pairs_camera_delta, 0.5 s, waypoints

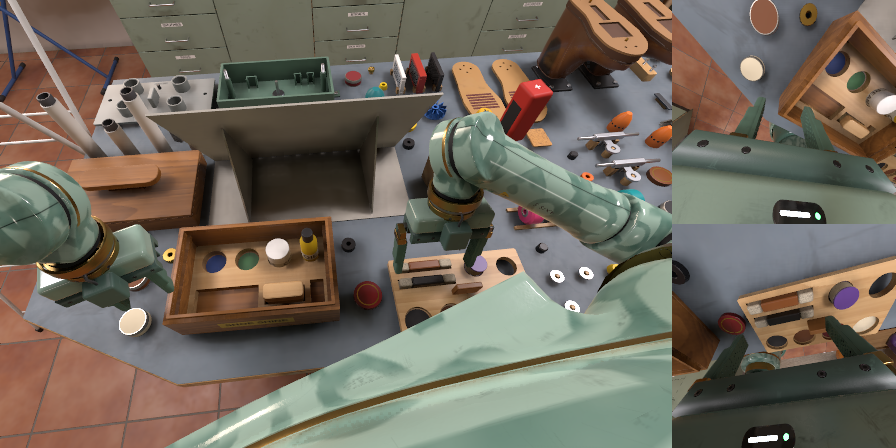R 161 62 528, 2 72 69, 99 -8 6, 109. L -274 99 462, 0 52 85, 90 -37 23, 51. Base. Head -25 60. Camera 570, 0 -51 -86

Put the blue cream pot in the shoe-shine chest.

R: position x=+16 y=-12 z=-11 rotation rx=+0.5 ry=+1.5 rz=+1.4 grip=-3 | L: position x=+0 y=+0 z=+0 | base forward=+0 left=+0 turn_left=+0.0
